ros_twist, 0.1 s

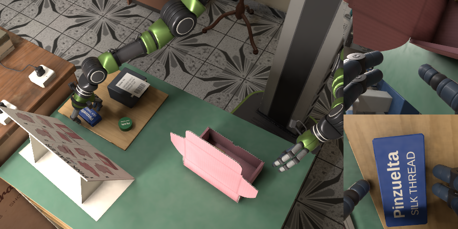R 761 -453 830, -1 -14 -99, -100 1 0, 72, tips 0 -45 146, 12 44 146, -12 44 146. L 513 232 950, 90 -24 -37, -44 -32 -84, 40, tips 0 29 145, 12 -28 147, -12 -28 147. Base. Camera 1075 354 1989, -38 -40 -83, -68 73 -4

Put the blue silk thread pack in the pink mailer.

right_twist: {linear: {x: 0.000, y: 0.000, z: 0.000}, angular: {x: 0.00, y: 0.00, z: 0.00}}
right_gripper: {position: 0.071}
right_thumb: {thumb_x: 0.000, thumb_y: 0.000, thumb_z: 0.000}
right_index: {index_x: 0.000, index_y: 0.000, index_z: 0.000}
right_middle: {middle_x: 0.000, middle_y: 0.000, middle_z: 0.000}
left_twist: {linear: {x: 0.000, y: 0.000, z: 0.000}, angular: {x: 0.00, y: 0.00, z: 0.00}}
left_gripper: {position: 0.040}
left_thumb: {thumb_x: 0.000, thumb_y: 0.000, thumb_z: 0.000}
left_index: {index_x: 0.000, index_y: 0.000, index_z: 0.000}
left_middle: {middle_x: 0.000, middle_y: 0.000, middle_z: 0.000}
cmd_vel: {linear: {x: 0.000, y: 0.000}, angular: {z: 0.00}}
